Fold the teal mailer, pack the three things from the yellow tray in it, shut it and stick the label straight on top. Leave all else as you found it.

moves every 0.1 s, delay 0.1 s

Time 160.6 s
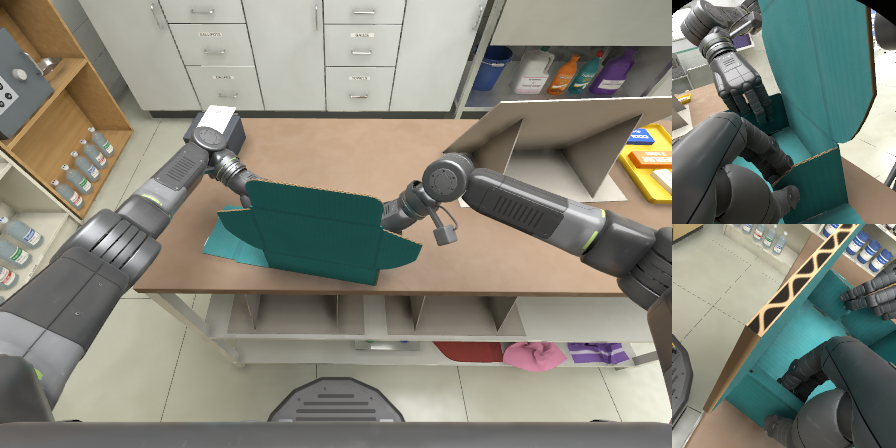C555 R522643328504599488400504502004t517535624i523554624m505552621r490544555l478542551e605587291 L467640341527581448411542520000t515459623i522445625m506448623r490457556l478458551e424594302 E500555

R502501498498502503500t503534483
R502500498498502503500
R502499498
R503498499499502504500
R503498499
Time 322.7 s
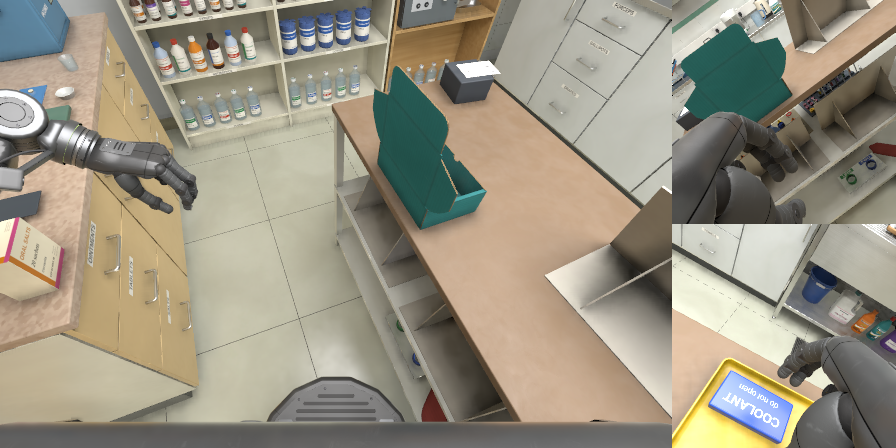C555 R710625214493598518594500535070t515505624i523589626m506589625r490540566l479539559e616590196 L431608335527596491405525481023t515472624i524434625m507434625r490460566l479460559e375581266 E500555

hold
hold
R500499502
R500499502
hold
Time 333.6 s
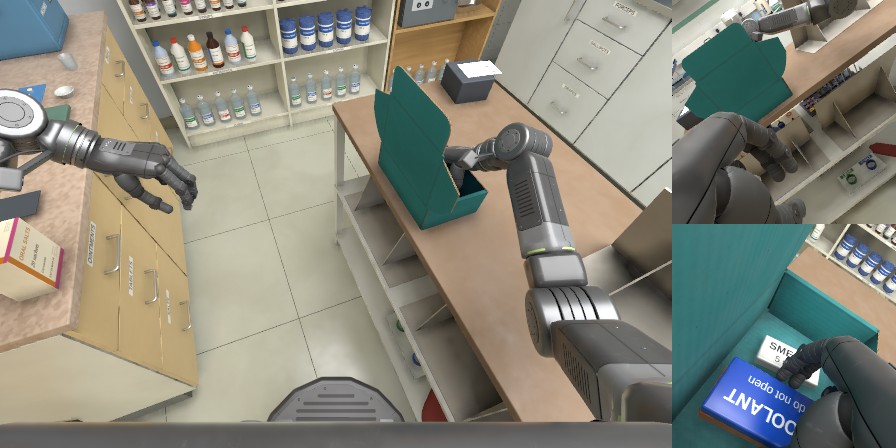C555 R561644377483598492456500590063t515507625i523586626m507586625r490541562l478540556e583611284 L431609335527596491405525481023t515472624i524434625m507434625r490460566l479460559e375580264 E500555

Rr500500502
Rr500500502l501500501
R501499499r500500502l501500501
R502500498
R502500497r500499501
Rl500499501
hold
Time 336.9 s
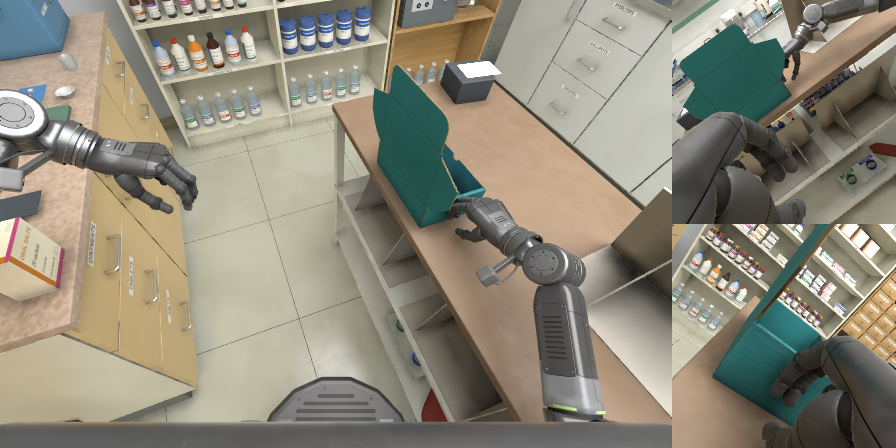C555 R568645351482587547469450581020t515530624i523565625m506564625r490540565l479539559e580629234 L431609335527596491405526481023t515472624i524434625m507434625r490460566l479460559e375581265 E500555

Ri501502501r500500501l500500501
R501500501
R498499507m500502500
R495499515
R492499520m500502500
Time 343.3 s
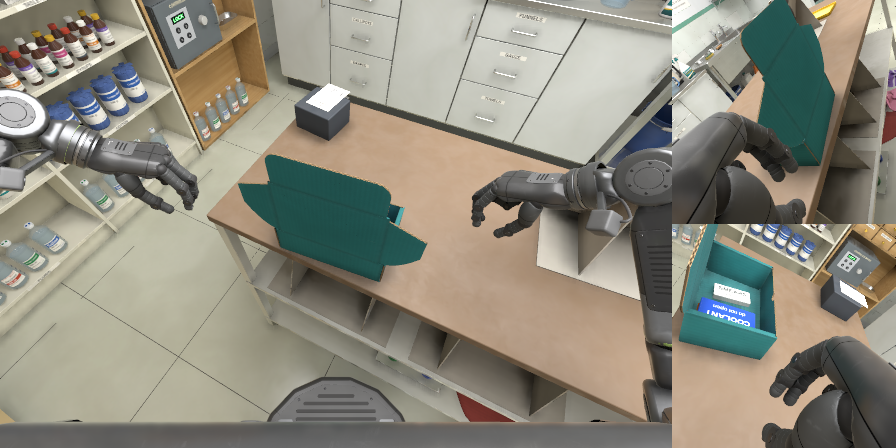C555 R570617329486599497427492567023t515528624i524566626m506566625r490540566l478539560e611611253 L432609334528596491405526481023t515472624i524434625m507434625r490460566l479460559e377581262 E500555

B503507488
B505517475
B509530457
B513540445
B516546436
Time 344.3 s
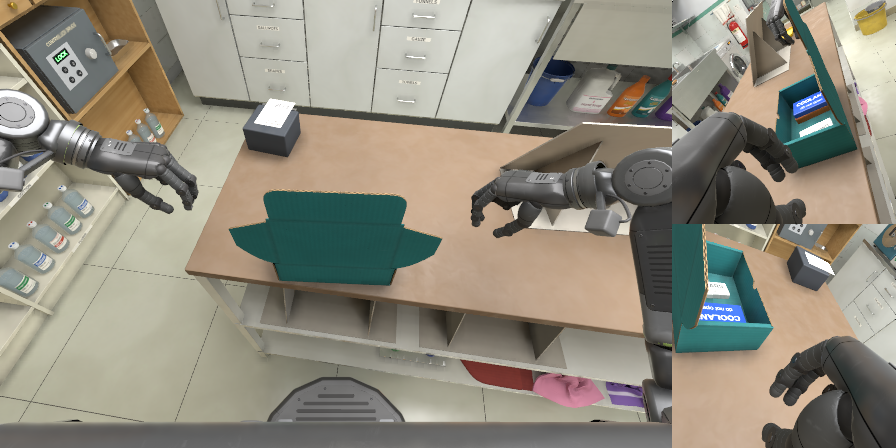C555 R570616330486599497426492567023t515528624i524566626m506566625r490540566l478539560e612611254 L432609335528596491405526481023t515472624i524434625m507434625r490460566l479460559e378581262 E500555

B503508487
hold
hold
hold
hold
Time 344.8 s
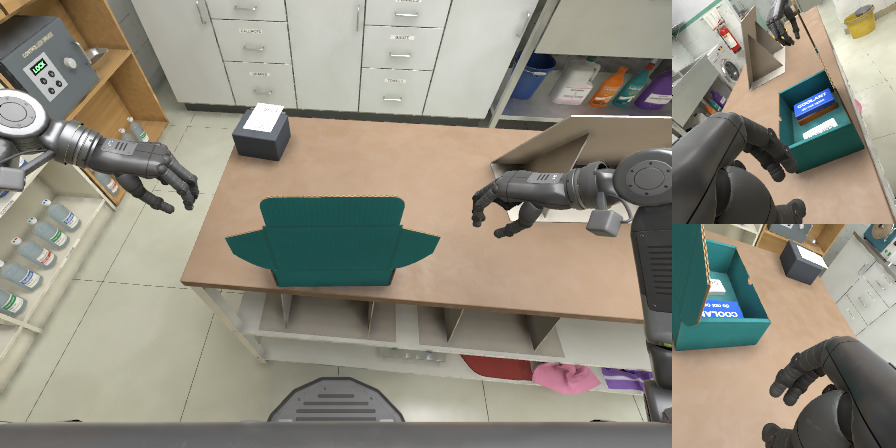C555 R569617330485599497427491567023t515528624i524566626m506566625r490540566l478539560e608611253 L431608335527596491405525482023t515472624i524434625m507434625r490460566l479460559e375581265 E500555

hold
hold
hold
hold
hold
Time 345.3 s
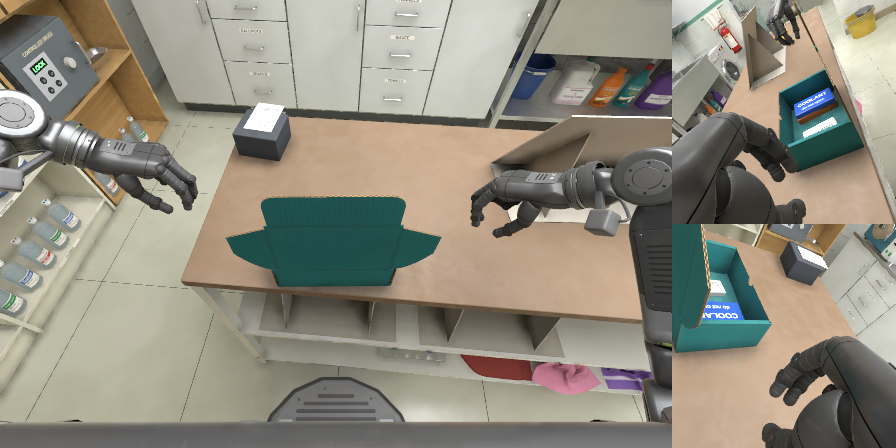C555 R569616330486599497427492567023t515528624i524566626m506566625r490540566l478539560e609611253 L431609335528596491405526481023t515472624i524434625m507434625r490460566l479460559e375581265 E500555

R493488495499502498500t500498500i500502500m500501500 L507493493500491504500t500502500i500499500m500499500
R484476491497504495500t500497500i500503500m500502500 L513488487499483509500t500503500i500498500m500497500
R479471489496504494500i500503500m500503500 L517485482498480510500i500498500
R479471489496504495500t500498500e507484523 L518484483498479510500t500502500i500498500
R479472490496504495500t500498500i500502500m500503500e514476523 L519485484497478509500i500498500m500499500
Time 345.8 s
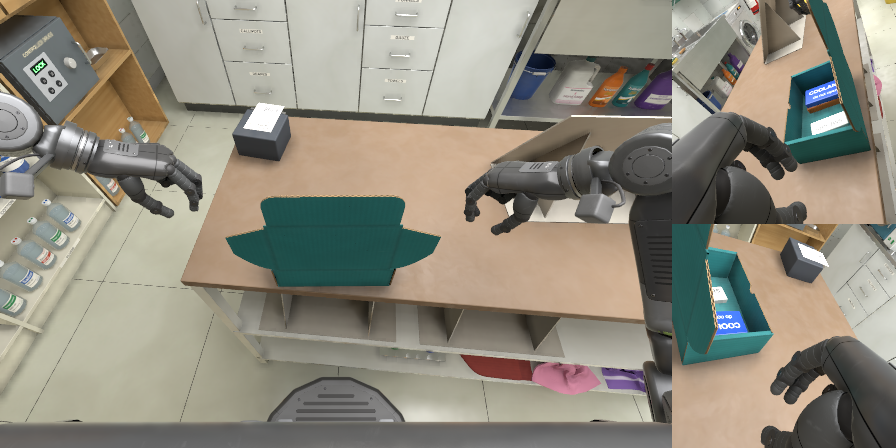C555 R563608326492599493429499571029t515525624i524569626m506569625r490540566l478539560e610609259 L436605330518598494409514460028t515475624i524432626m507431626r490460566l479460559e371575259 E500555

R478474490496504495500t500498500i500502500e512474525 L520485485496479509500t500502500i500497500m500498500
R475478490497504496500t500498500i500503499m500502500e508475526 L521486484495479509500
R472482490497503497500t500498500e505477526 L524486484494479509500t500502500i500498500m500498500
R469489490i500501500e500483524 L531488484495482507500t500502500
R467494491e496488521 L539491484496486505500
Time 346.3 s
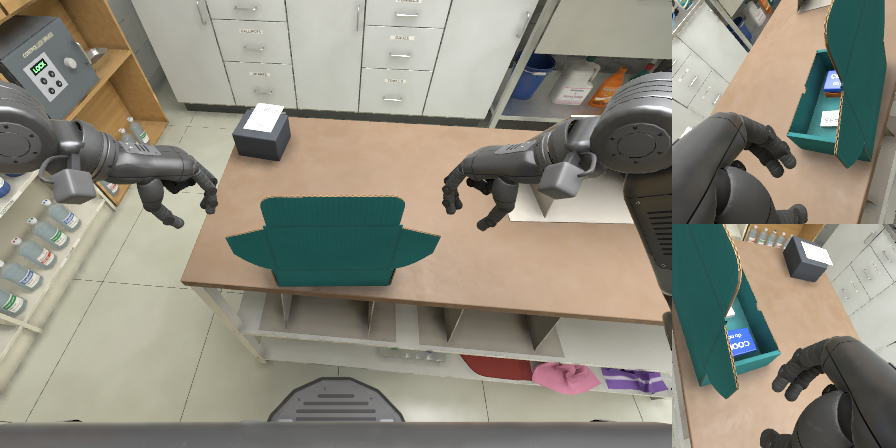C555 R550596321500599488434509575034t515522624i524572625m506571625r490540566l478539560e615596272 L446598322504599491430496429033t515477624i524429626m507429626r490460566l479460559e370570260 E500555

R466498492e488496521 L546495486497492503500
R468501494e483502520 L546499490
R479510496e488508507 L531509494
R492519498e497511492 L512518497
R499524498 L501524498
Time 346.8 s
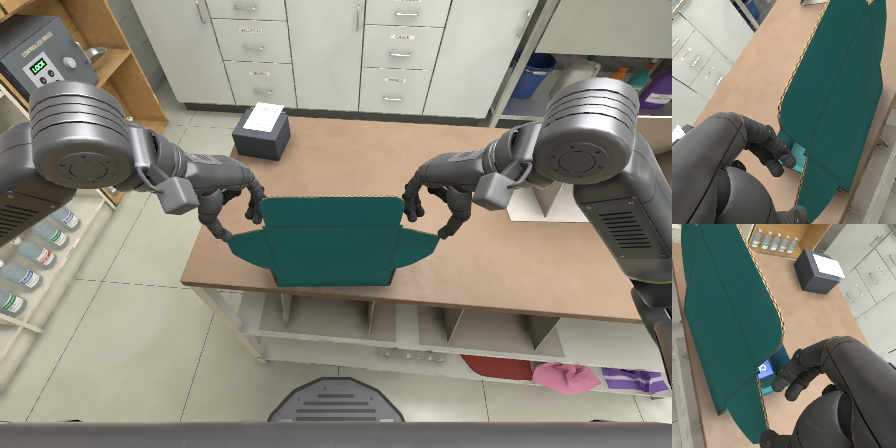C555 R536598317499599488434509575035t515522624i524572625m506571625r490540566l478539560e609594281 L465598316501599488437491423035t515478624i524428626m507428626r490460566l479460559e381577278 E500555

R500522497501499501500t500503500i500497500m500498500 L499523498501501499500t500498500i500503500m500502500
R501515498503490503500t501506499i499497499l501500499 L499515498503510497500t501494499i500504499m500503499
R502507499505481505500t500502500i500498500l501500500 L499506499506519494500t500498500i500502500m500503500
R502501501507476507500t500504500i500498500m500498500 L499500501507524492500t500497500i500502500m500502500
R502499502506476509500t501512497i499494499m500494498r500500497l500500498 L499499502506525492500t501489498i499506499m499506498r500500498l500500498
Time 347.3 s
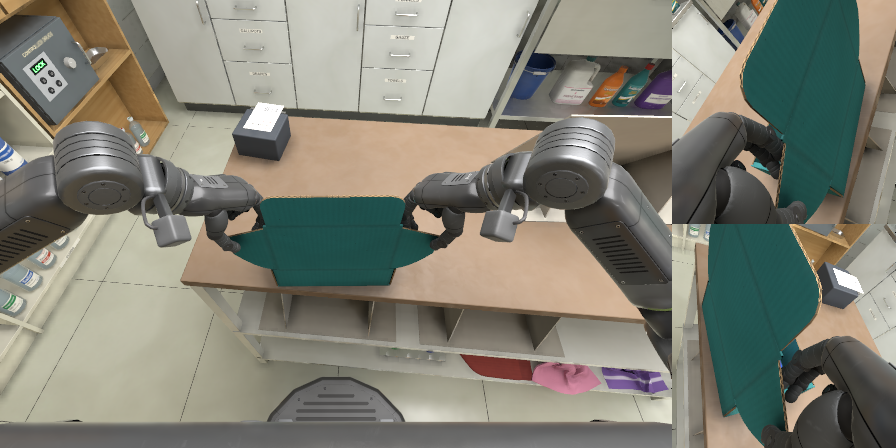C555 R536607317496600492422502562029t515526624i524569625m506570625r490540566l479539559e613598272 L465606316505600492424499435029t515475624i524431625m507431625r490460566l479460559e378580271 E500555

R501498505505476510500t500499500i500499500m500499500r499500500l499500500 L499499504505525491500t502478494i499512497m499511496r500500497
R501498508505475510500t500507498i499496499m500497499r500500499l500500499 L499498508505524490500t502477492i498513496m499511495r500500497l501500497
R499498510504474508500t500512497i499492498m500495499r500500497l500501498 L500498510504525492500t499493498i499508498m500503499r500500497
R498499511502474506500t500519494i499490497m500492497r500500497l501501497 L501498511502526494500t497500501m500499502r500500497l501499498
R497499510500474503500t498513496m500495498r500500497 L503498510501527497500t496502501i500507499r500500497l500500498
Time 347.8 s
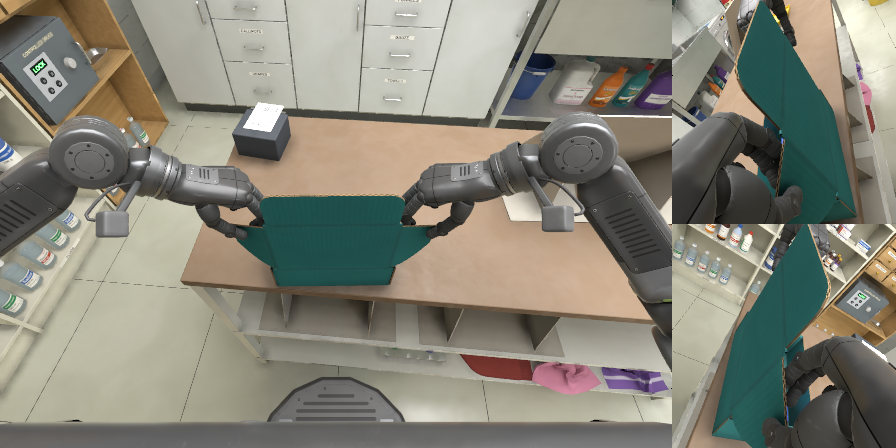C555 R535606321483598495404484522017t518533623i523567625m506563623r490540563l478540557e614599270 L465606320517598496405515474010t518463622i522434625m506442621r490460562l479460556e377581268 E500555

R495499509500473501500t497507498i500492498m500499500r500500497l501501498 L505499509500527499500t496501500i501506499r500500497l500500498
R493499508501473500500t496505499i500491498m500499501l500501498 L508500508500528500500t495501500i501504499m500499500l500500498
R490499508500474500500t495502500i500493499m500501501r500500497l500500498 L510500509500526500500t495503501i501503500m500498501r500499498l500499498
R484498509500477500500t495499500i500495499m500502501r500501497l500500498 L516499511500522500500t495503501i500502500m501497501
R478498510500483501500t496498500i501497499m500504501l500501498 L522499511500517499500t496503501i500501500r499498500
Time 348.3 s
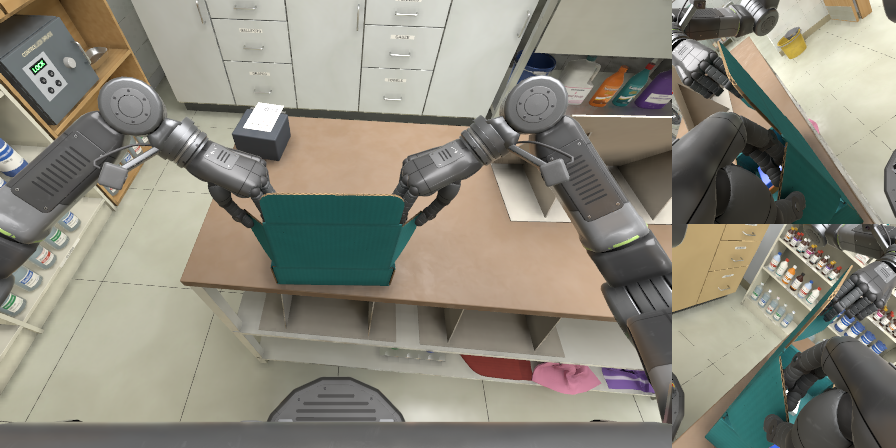C555 R532606325485598487404482476013t516534623i523565625m506560623r490540559l478541554e603597284 L469606324515598488404518520015t517468623i523437625m506439624r490459558l479459553e388585282 E500555

R475498508499492504500i501500500 L526499509499508496500t499501500i500499500m500498501r500499502l500500501
R473498505498500508500t501496501i501504501m500504502r500499506l500499504 L527498504498500492500t500501500i500496500m500496501r500501505l500501504
R474497498497505511500t501497501r500499506 L527498498497496489500r500501504
R476497493497505511500t501498501 L525498493497495489500t499499500
R485498493498503507500r500500502l500500502 L516498494498497493500r500500502l500500502
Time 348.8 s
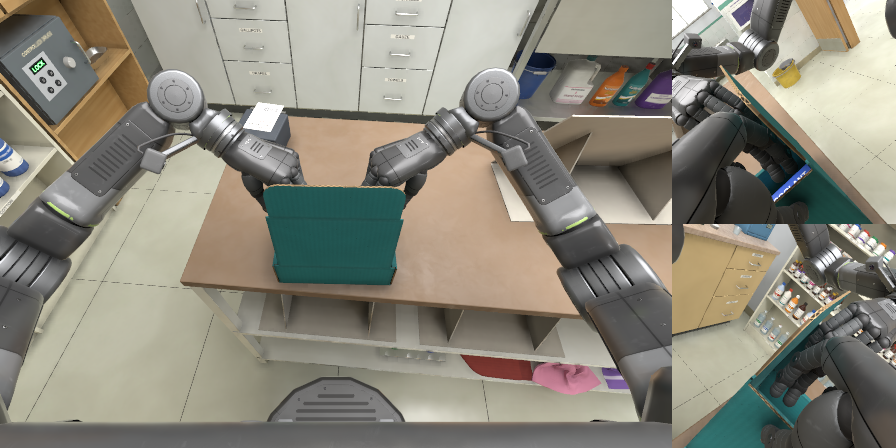C555 R518605328475595482409470470025t515525625i524565625m506565625r490540563l478540556e592599291 L482605327526595483408530527026t516476625i523434625m506434625r490459562l478460556e400589291 E500555

Rr500500502l500500502 Lt499496499r500500502
Rt500503499r500500502 L501499499500499499500t499495499r500500502l500500502
Rt499504499r500500502 Lt499495499r500500502
Rt499504499l501499501 Lt500495499
Rt499504499l501499501 L500499499
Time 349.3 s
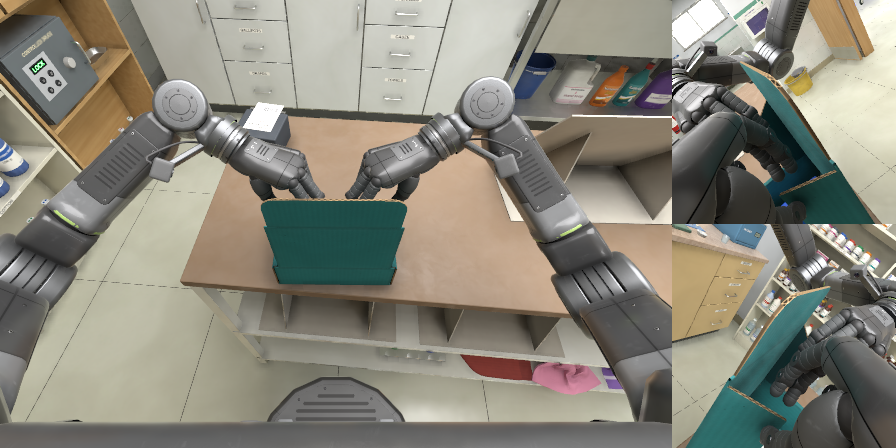C555 R515605327470594482410466472026t515525625i524566625m506566625r490540566l478540558e591601290 L485605326531594483409534524025t514474624i523434625m506434625r490459565l478460559e400592289 E500555

Rt499505499 Ll501501501
R501499499500501501500t500503499 L499499499501499499500t500499500i500501500m500501500
R506500498503505505500t501506499i499499500m500497499r500500499 L494500498503495496500t501496499m500502499l501500500
R512501497506510508500t501510498i499496499m500495498r500500497l500500498 L488501497506491493500t501490498i500504499m500505498r500500498l500500498e478504475
R516501496507513509500t502517495i499493498m500492497 L485501495507488491500t502483495i499507498m500508497r500500497l501500497e473505467
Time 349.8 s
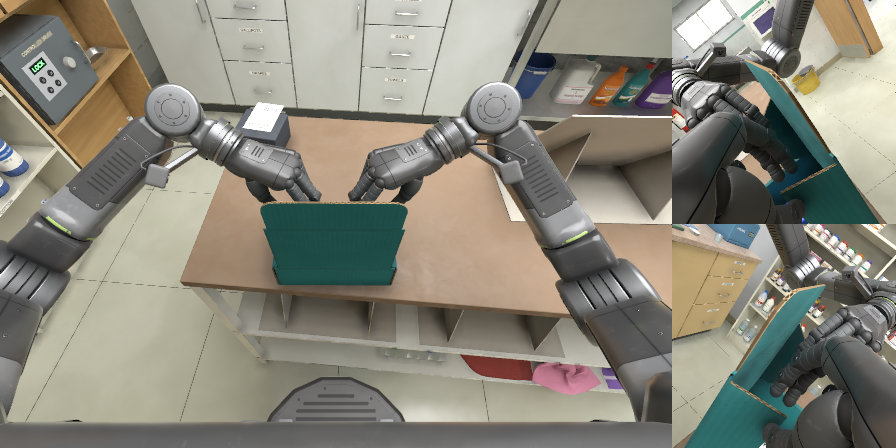C555 R517605327465593485410463476021t515529624i524565625m506564625r490540566l479539559e592602288 L484605326535593487409537521021t515471624i523435625m506435625r490459566l479461559e399592287 E500555

R516501495507513510500t502515495i499493498r500500497l501500497 L485501495508487490500t502484495i499507498r500500497l501500497
R515501496508512510500t502514495i499494498m499494498r500500497 L486502495508487490500t502484494i499507498m499507498r500500497
R515502497508513509500t500505499i500498500m500498500r500500497l501501498 L486501496508487491500t501494498i500502499m499502499r500500497l500500498
R514502497508513509500t500499500i500501500m500501500r500500497l500500498 L486501497508487492500t500498500i500503500m500502500r500500497l500500498
R513502497507512508500t500501500i500499500m500501500r500500497l500500498 L487502497507488493500t500496499i500505499m500502500r500500497l500500498
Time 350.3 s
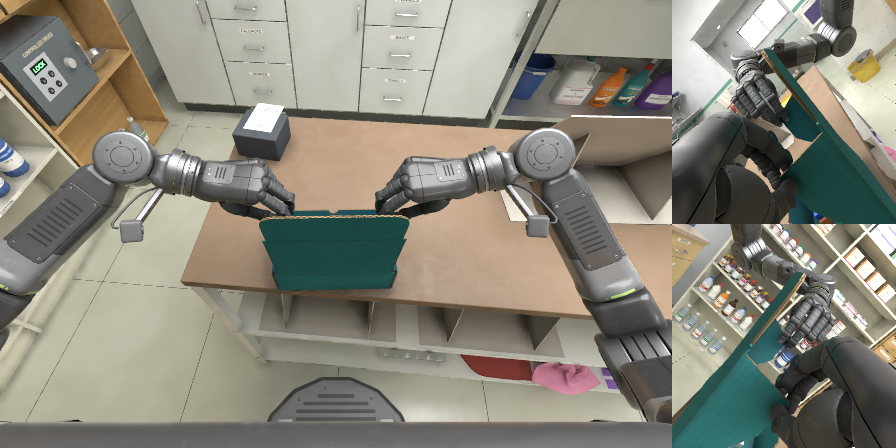C555 R524606327449586508414450491000t516544620i523559623m506557623r490540561l479540555e603609270 L476606326550586510413550506000t516455619i523441623m506444622r490459561l479461555e386595269 E500555

R508502497504508505500t501509496i499493498m500496498l500500498 L492502497505492495500t501487495i499510497m500507498l500499498
Rt502514493i499491496m500493496r500501498l500501498 L497501498t502484492i498512495m500508496r500499497l500499498
Rt502515493i499490496m500493497l500501498 Lt502484492i498513495l500499498
Rt501508497i499489496m500494499r499501498 Lt502484492i497517493m499508496
Rt499498502i499492498m500499501l500501498 Lt502488495i497516494m499507498r499499499l500499499
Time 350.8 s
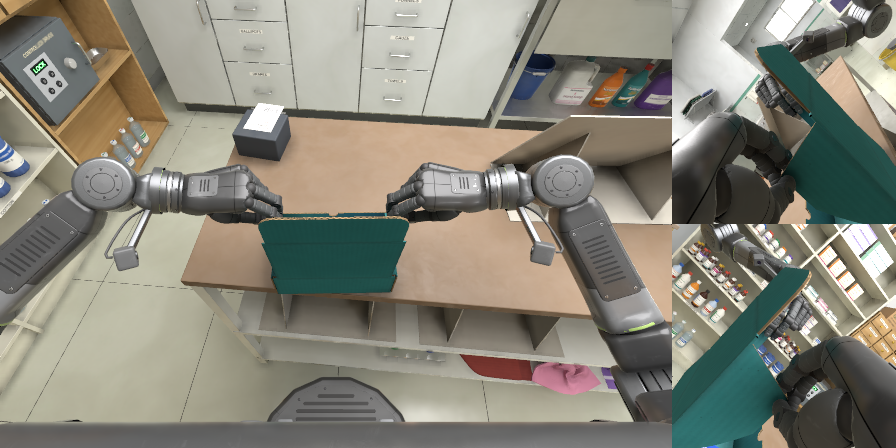C555 R527607326445582517417445496000t517549618i523559624m506553621r491540558l479540552e605612260 L474607325554582520416554501000t517451618i524441624m506448621r490459557l479460552e382596260 E500555

Rt499496503m500500501r500501499 Lt501496499i498513496m500503500r499499499l500499499
Rt500500501m500499501r500502499l500501499
Rt501503499i499493498 Lt500502502i499509497m501499501r500499499l500499499
Rt501507498i499492498m500497499 Lt500499500i498510496
Rt501510496i498490497m499496498 Lt500495498i498511495m500502499
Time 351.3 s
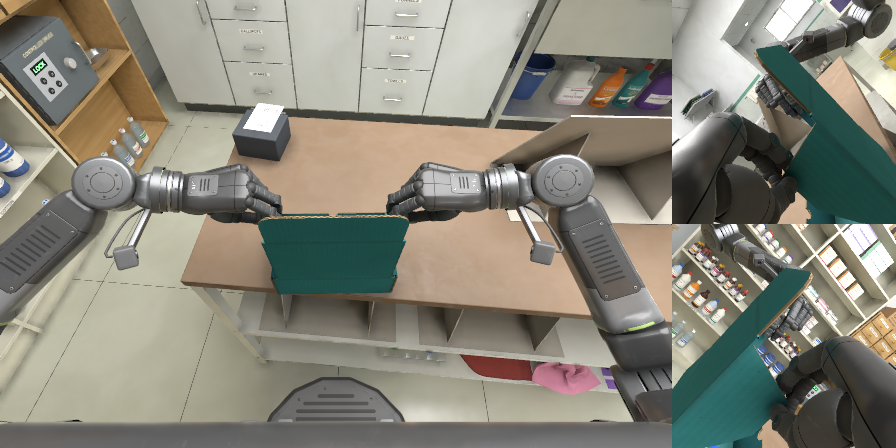C555 R527607326445582517416445496000t516545620i524558624m506552623r490542556l478542550e605612261 L474607325554582520416554501000t517453620i524442625m506449622r490458556l478458551e382596260 E500555

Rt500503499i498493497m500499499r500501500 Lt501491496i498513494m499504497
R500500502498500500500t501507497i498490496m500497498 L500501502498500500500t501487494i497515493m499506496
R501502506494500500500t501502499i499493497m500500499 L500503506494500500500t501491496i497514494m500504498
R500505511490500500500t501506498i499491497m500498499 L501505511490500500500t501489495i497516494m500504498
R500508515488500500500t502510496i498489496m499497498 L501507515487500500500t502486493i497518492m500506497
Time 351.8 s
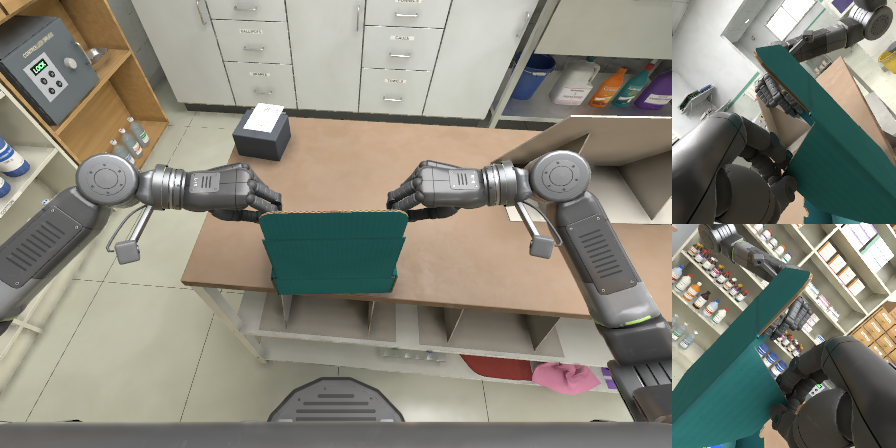C555 R527608328446583513416445499000t516545621i523558624m506552622r490543556l478542550e605612262 L474608327554583515416554498000t517451620i524441625m506450621r490457556l478458550e382596261 E500555

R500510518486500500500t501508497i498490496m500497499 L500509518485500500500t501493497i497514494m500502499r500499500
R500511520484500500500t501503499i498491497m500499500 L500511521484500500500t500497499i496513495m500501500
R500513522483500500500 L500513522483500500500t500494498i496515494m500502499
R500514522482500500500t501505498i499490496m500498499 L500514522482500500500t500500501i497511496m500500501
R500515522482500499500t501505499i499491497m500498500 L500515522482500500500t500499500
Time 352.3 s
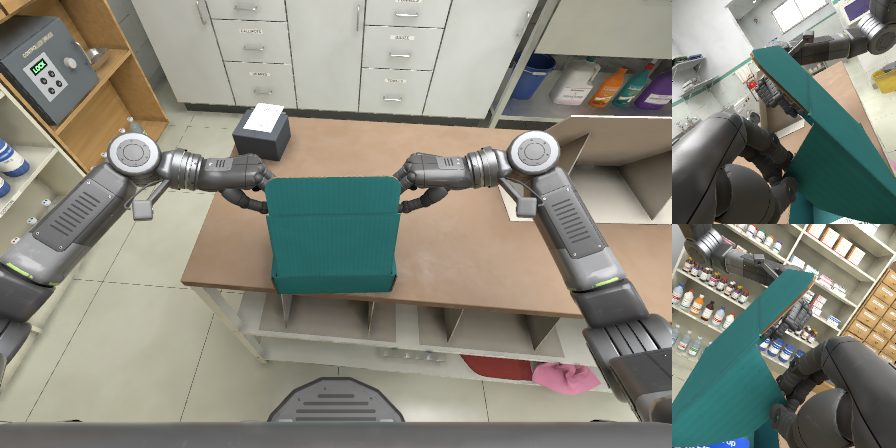C555 R527614337446583489416447514000t517545621i523558625m506552622r490543556l478542550e600610273 L474614336554584491416552483000t517453620i524442625m506450622r490457556l478458550e390598272 E500555

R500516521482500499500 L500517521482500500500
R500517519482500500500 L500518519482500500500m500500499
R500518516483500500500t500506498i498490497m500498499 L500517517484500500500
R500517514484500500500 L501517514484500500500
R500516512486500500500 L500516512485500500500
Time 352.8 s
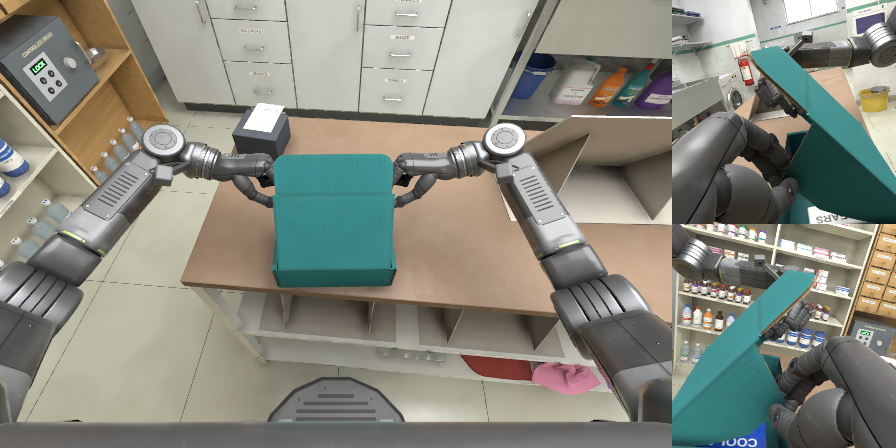C555 R526623346446576462416455530000t517545622i524558625m506551623r490543556l478542550e591606285 L473622345554576465417544467000t517453621i523442625m506450622r490457556l478458550e401599284 E500555

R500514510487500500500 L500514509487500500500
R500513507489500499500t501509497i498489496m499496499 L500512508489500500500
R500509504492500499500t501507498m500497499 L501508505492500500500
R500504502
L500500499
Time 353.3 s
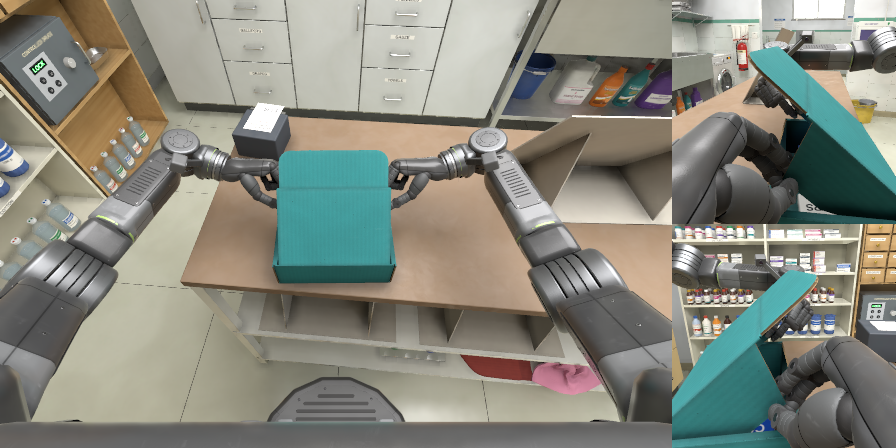C555 R526629350447567448415463538000t517545622i524558625m506550623r490543556l478542550e584603292 L474629349555567450417537459000t517453621i523442625m506450622r490457556l478458550e410598291 E500555

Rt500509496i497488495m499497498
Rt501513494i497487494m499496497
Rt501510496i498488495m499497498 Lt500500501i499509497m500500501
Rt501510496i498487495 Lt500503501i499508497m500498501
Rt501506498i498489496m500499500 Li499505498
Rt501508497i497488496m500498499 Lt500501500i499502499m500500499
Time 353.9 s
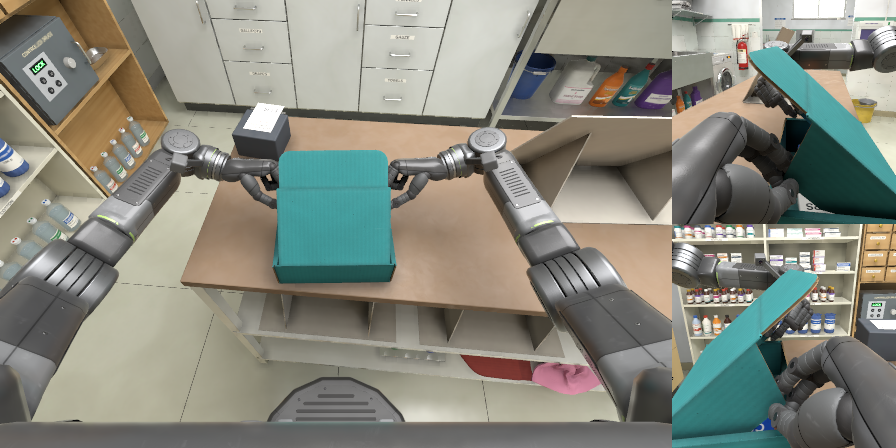C555 R526629350447567448415463538000t518545622i524558625m505549622r490543556l478542550e584603293 L473629349554567450417537459000t517455621i524442625m506449623r490457556l478458550e410598291 E500555

Rt500507498i497489496m500499500 Lt500499499i500499500
Rm500499499 Lt500499499i500498500m500499499
Rt501509496i498488495m500498498 Li500499500m500499500
Rt502512494i498486494m500496497 Li500499500
Rt502515492i497484493m500495497 Lt500503500i500497500m500497500
Rt501507497i498488496m500499500 Lm500497500
Rt501507497i498488495m500499500 Lt500503500
Rt501506498i498489496 Li500501500
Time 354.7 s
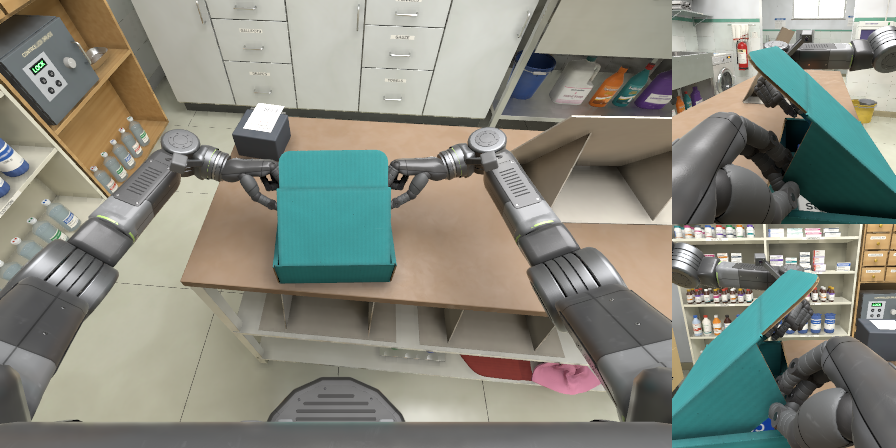C555 R526629350447567448415463538000t517546621i523558625m505548622r490543556l478542550e584603293 L473629349555567450417537459001t517458621i523438625m506446622r490457556l478458550e410598291 E500555

Rt500508497i497488495 L500497500i500501500
Rt501512495i497486494m500497498 L500490508503498502500t500501501
Rt501507498i498489496m501500500 L501482517506497503500e497487509
L501477521510496505500t500499500e495484509
Rt501510496i497487495m500498499 L498478519512496506500t500499500i500499500m500499500
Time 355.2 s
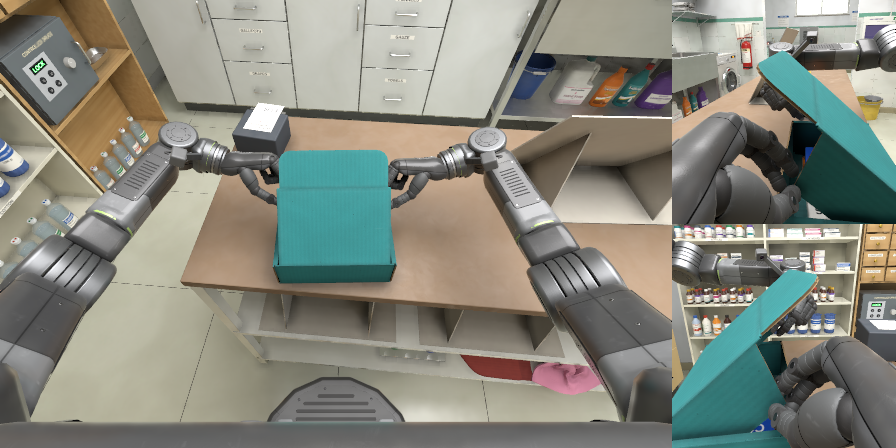C555 R526629350447567448415463538000t518545622i524557625m506548622r490543556l478542550e584603293 L473625353554570454417537459004t517460622i523438625m506445622r490457556l478458550e410596293 E500555

Rt501514494i496485494m499496498 L485484511513498508500t500503501m500495501r500501502l500501501
Rt500507497i497488495m499499499 L473492502513502510500t499508502i500498500m500493502r500502506l501502505
L472492496515505510500t499510502i500497500m500492502r500502504l501503505
L480486494515506509500m500495502r500502506l501502505
L490471491514505506500t499508501i500496500m500494501r500501505l500500503
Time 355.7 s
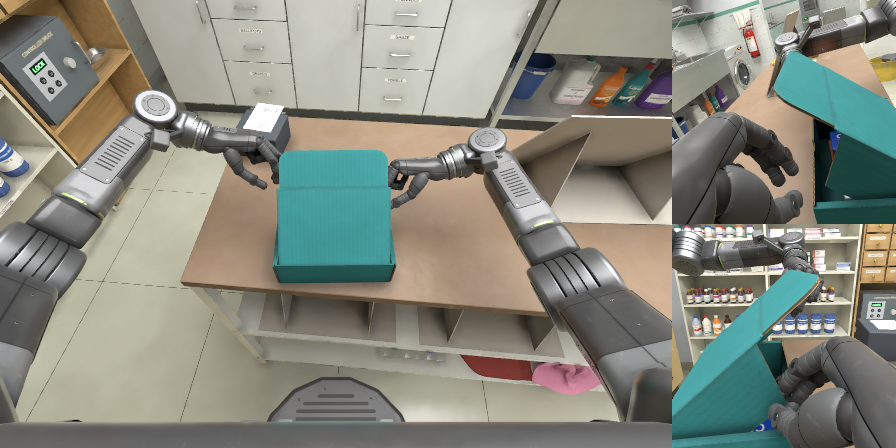C555 R526629350447567448415463538000t517545622i524557625m505548622r490543556l478542550e584603293 L465619358542586472411533467014t516466623i523436625m506438624r490458560l478460554e402590292 E500555

L497456487513503503500t499505501m500497501l500500503
L501449485510502501500t500506500i500496500m500495500e480484493
L504449486508501499500t500503500m500498500r500500501l500500502e484484495
L516461488507501496500t500505500i500496500m500495500
L529473490507501495500t500503500m500497500r500500501l501500501
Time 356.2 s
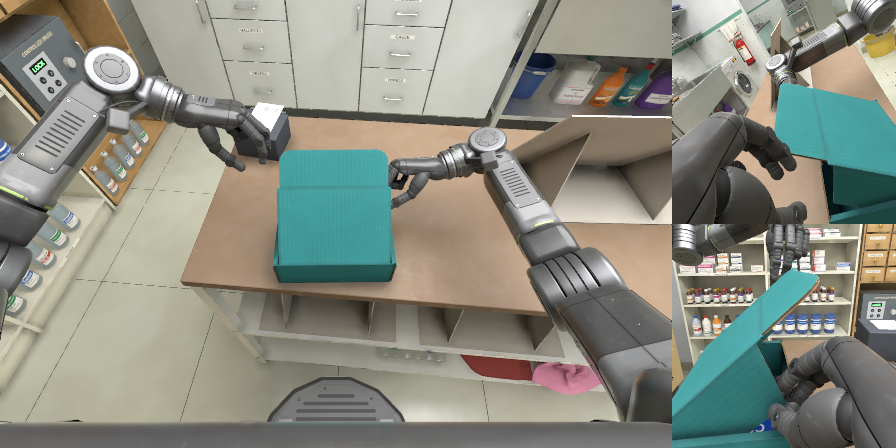C555 R526629350447567448415463538000t517545622i524557625m505549622r490543556l478542550e584603293 L462599353536593490408533479029t515475624i523431625m506431625r490460565l478461559e392582288 E500555

L540483491505501495500t500504500i500496500m500496500
L544488494504500495500
L547494497
Rt501508497 L548500499
Rt501507498 L547505501e525503517
